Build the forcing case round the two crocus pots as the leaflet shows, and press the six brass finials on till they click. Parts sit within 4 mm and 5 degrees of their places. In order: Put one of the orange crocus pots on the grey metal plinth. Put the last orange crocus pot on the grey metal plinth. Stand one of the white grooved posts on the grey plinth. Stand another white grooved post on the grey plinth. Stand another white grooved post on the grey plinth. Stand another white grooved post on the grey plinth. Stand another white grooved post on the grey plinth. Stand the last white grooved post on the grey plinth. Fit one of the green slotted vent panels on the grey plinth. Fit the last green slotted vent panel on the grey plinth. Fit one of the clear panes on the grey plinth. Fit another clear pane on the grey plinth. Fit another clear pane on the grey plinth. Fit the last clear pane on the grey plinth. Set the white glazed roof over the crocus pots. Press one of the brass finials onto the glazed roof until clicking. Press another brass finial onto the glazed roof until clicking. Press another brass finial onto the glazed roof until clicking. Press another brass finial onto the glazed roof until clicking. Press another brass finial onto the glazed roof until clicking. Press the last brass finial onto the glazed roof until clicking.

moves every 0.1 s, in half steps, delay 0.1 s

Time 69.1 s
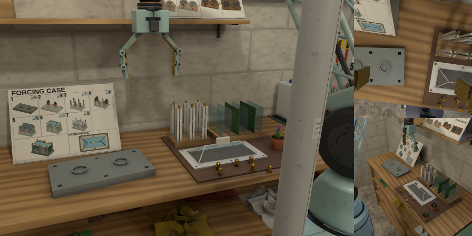C518 R476554533500600500594500534176e543415453

hold
R502500501
R503500503 B500500501
R505500505500502500500 B500500503
R508500506 B500500504
R513500509500502500500 B500500506
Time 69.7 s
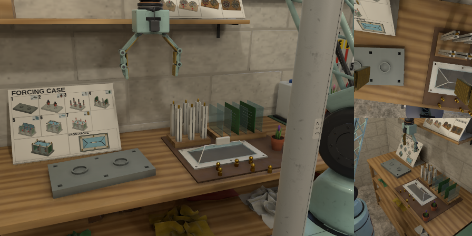C518 R476554533500600500594500534176e543415453

R516500512500502500500 B500500507
R516500514500504500500 B500500508
R519500516500504500500 B500500509
R524500519500504500500 B500500511
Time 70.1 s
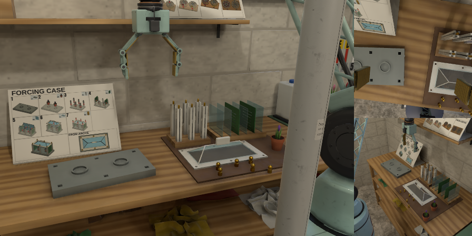C518 R476554533500600500594500534176e543415453

R526500520500504500500 B500500513
R528500521500506500500 B500500514
R531500523502506499500 B500500514
R534500526502506499500 B500500515
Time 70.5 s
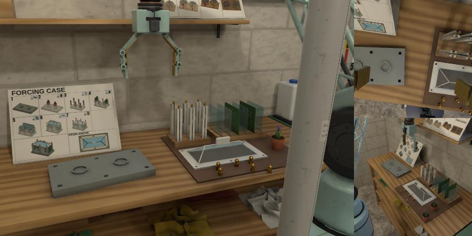C518 R476554533500600500594501534176e543415453

R534500528500506500500 B500500517
R537500532499508498500 B500500518
R539500531499508498500 B500500519
R542500532502508499500 B500500520
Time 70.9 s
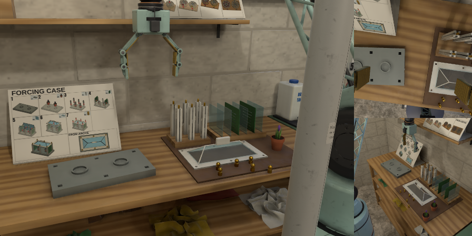C518 R476554533500600500594500534176e543415453

R544500534502508499500 B500500521
R545500536500508500500 B500500521
R545500538499510498500 B500500522
R548500539499510498500 B500500523
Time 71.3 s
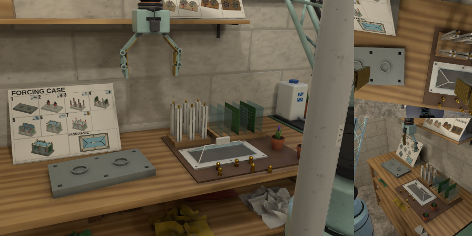C518 R476554533499600500594501534176e543415453

R549500537502510499500 B500500524
R551500538502510499500 B500500524
R552500540502510499500 B500500525
R552500542501510498500 B500500525
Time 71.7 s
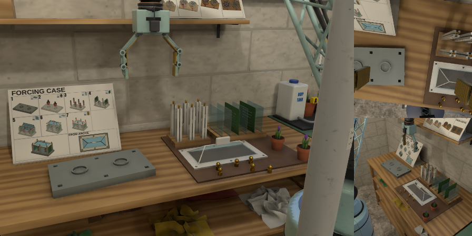C518 R476554533500600500594501534176e542415452

R554500542499510498500 B500500526
R555500543500510500500 B500500526
R555500543502510499500 B500500526
R554500542502510499500 B500500526
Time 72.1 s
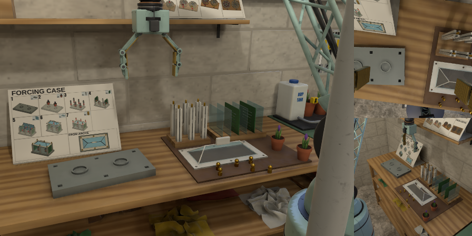C518 R476554533499600499594501534176e542415452

R552500542501510498500 B500500526
R553500544499510498500 B500500526
R555500543500510500500 B500500526
R557500543502510499500 B500500526
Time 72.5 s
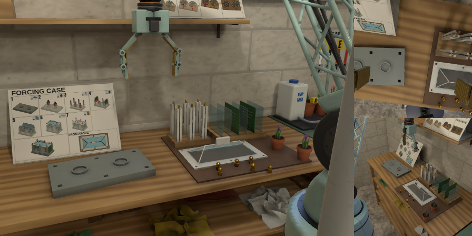C518 R475554533500600499594501534176e542415452

R554500542502510499500 B500500526
R550500541501510498500 B500500525
R550500541501510498500 B500500525
R550500541501510498500 B500500524
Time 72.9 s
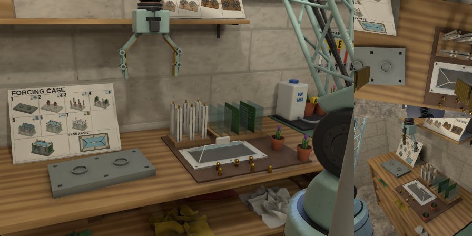C518 R475554533500600500594500534176e541415451

R551500538500510500500 B500500524
R549500537500508500500 B500500523
R547500537502508499500 B500500523
R545500536501508498500 B500500522
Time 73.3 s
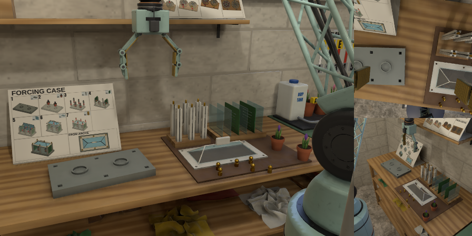C518 R476554533499600499594501535176e541415451

R544500534501508498500 B500500521
R540500533500508500500 B500500520
R539500531500508500500 B500500519
R537500532500508500500 B500500518
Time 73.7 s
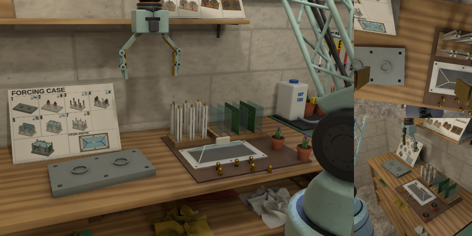C518 R475554532499600500594501535176e541415451

R536500528501506498500 B500500517
R534500526502506499500 B500500516
R529500525502506499500 B500500515
R529500523500506500500 B500500514
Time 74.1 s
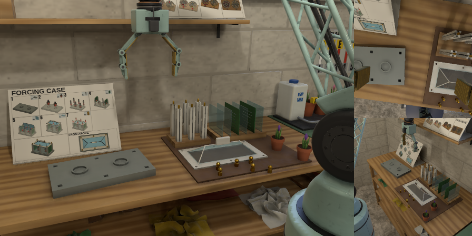C518 R475554532500600500594500535176e541415451

R524500521499504498500 B500500513
R524500519499504498500 B500500512
R521500515500504500500 B500500510
R518500512502504499500 B500500508
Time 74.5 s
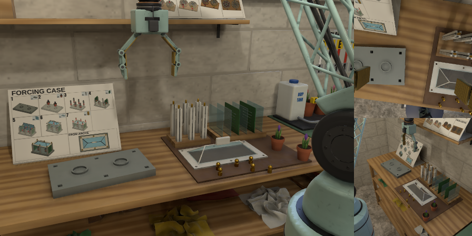C518 R475554532500600499594500535176e541415451

R516500512 B500500507
R511500512500502500500 B500500506
R508500508500502500500 B500500505
R505500505
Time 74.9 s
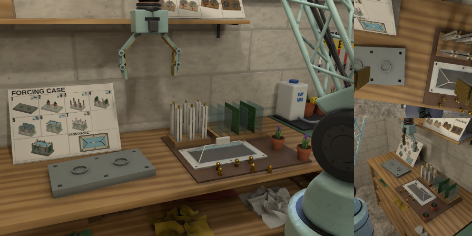C518 R475554532500600500594500535176e541415451

B500500502
R502500501
hold
hold
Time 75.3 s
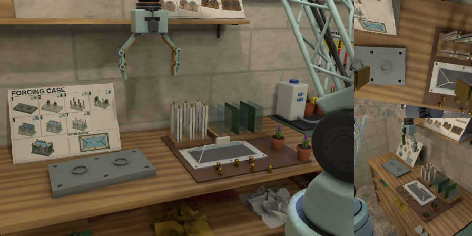C518 R475554532500600500594500535176e540415450

hold
R500506500e500506500
R500518500e500518500
R500534500e500534500
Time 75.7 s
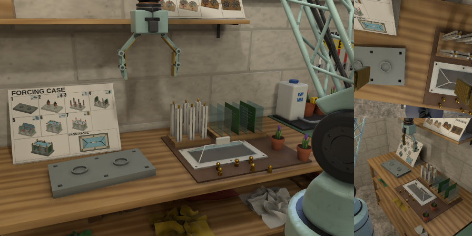C518 R475556532500600500594500535176e540416450

R500546500e500544500
R500554500e499548502
R500552500e499546502
R500550500e499544502
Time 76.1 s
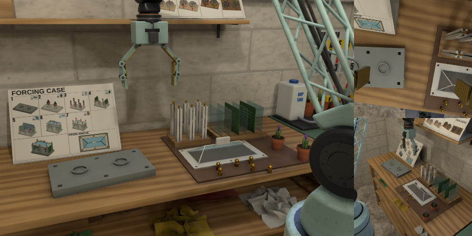C518 R475566532500600500594500535176e540426451

R500542500e500542500
R500540500e500542500
R500540500e500542500
R500542500e500542500
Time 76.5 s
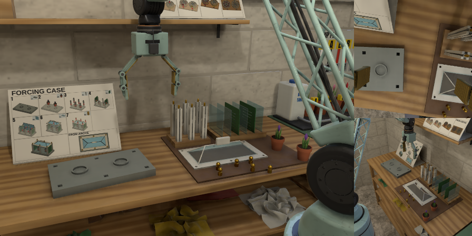C518 R475575532500600500594500535176e540435451

R500542500e500542500
R500542500e500542500
R500540500e500542500
R500540500e502542499
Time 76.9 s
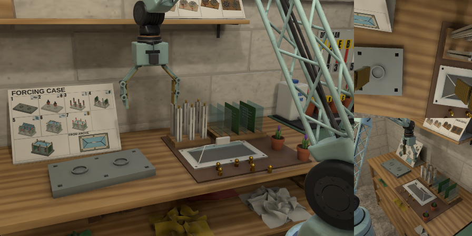C518 R475584532500600500594500535176e540443451

R500532500e503540497
R500522500e503530497
hold
hold
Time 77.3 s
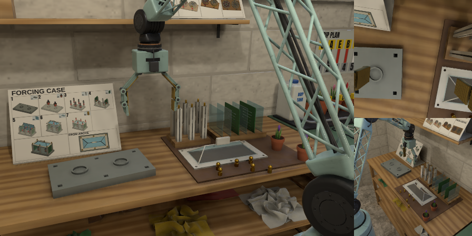C518 R475589532500600500594500535176e540449450

hold
R500502500
hold
R506500500
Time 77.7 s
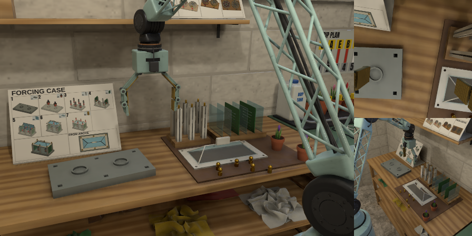C518 R475589532500600500594500535176e540449450

R524500504
R543500507
R560500509
R577502511
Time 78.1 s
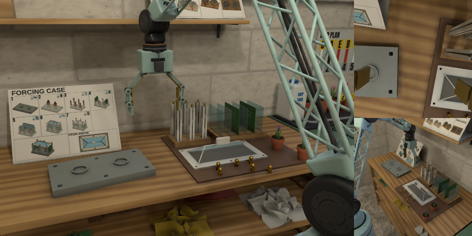C518 R483589533500600500594500535176e545448450

R595502514
R606502518
R612500518
R612502516499500498460
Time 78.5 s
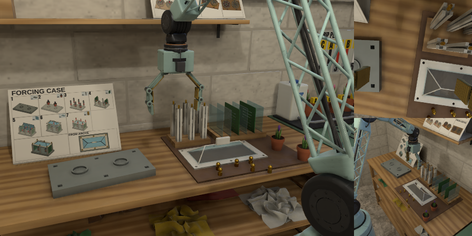C518 R504589536499600500594501535176e556444449

R612500516501500496460
R612500518501502496460
R612500516501502496460
R612498518499500496460
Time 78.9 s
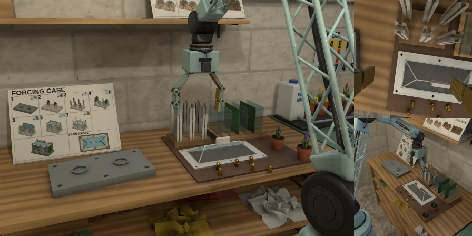C518 R527589540498600500594502535147e566441447

R612496516501500496460
R612498518501500496460
R612498516500500494471
R613498520
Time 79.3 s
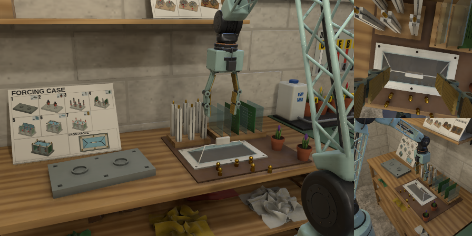C518 R550589543498600500594502535091e576440447

R612496518
R612496518501502496500
R612496518
R612496518
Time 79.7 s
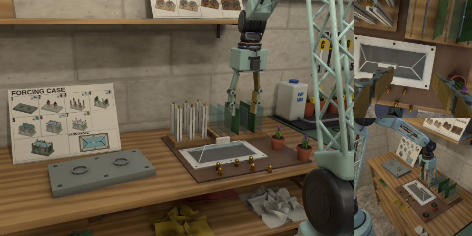C518 R573588547498600500594502535090e585440448

R612498518
R612502516
R610510517
R601518513
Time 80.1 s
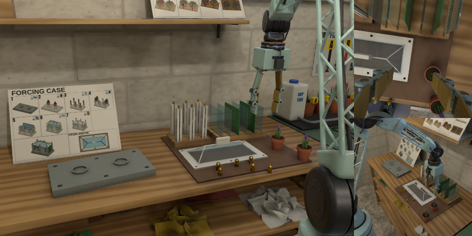C518 R596588550498600500594502535090e594441450

R578532513
R550540508
R524540506
R509528502
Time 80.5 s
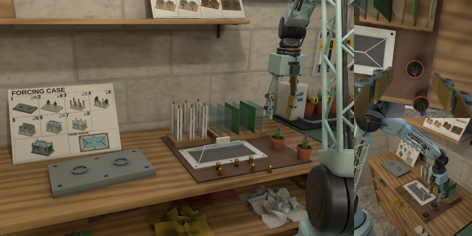C518 R608596552498600500594502535090e599443456

R501514502
R498504501
R498500501499500498500
hold
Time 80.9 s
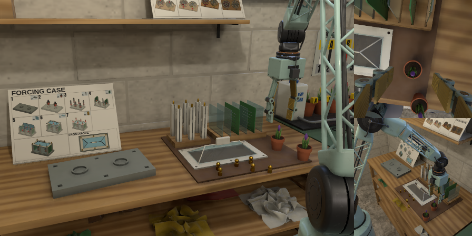C518 R608597552500600500594500535090e598444457

hold
R501514498
R501530498
R501552498
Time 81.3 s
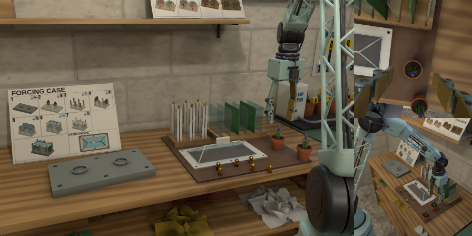C518 R609600551500600500594500535090e598444458

R501566498
R501576498
R501574498
R500556500
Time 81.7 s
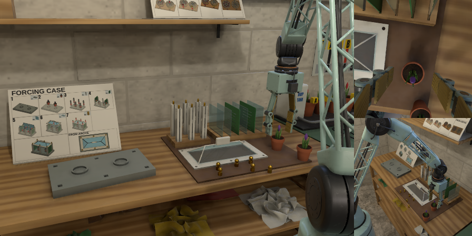C518 R609615551500600499594500535090e599449467

R500540500
R500518500
hold
hold
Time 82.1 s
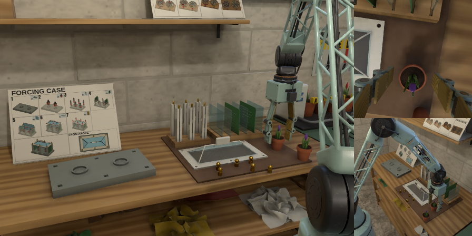C518 R609620551500600499594500535090e600451470

R500498500502500499460
R500500500500500500460
R500500500500500500460
R500502500500500500460
